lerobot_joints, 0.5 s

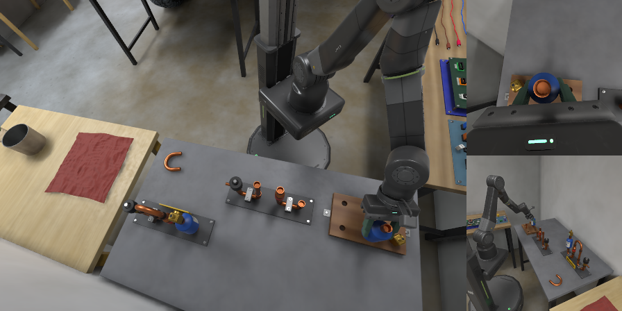R joints 13 37 100 -42 20 64, 588 -225 900, 40 -33 -86, -64 -77 0, 51. Torso joints 403. Base. Camera 487 -523 1592, -44 13 -89, 54 83 -14
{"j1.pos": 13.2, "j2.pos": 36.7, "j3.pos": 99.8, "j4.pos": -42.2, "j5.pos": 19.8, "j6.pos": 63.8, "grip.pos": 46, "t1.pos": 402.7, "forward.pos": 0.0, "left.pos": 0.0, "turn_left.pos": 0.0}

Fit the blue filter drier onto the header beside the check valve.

{"j1.pos": 20.0, "j2.pos": 26.2, "j3.pos": 104.3, "j4.pos": -29.9, "j5.pos": 20.7, "j6.pos": 43.6, "grip.pos": 37, "t1.pos": 402.8, "forward.pos": 0.1, "left.pos": 0.0, "turn_left.pos": 0.0}
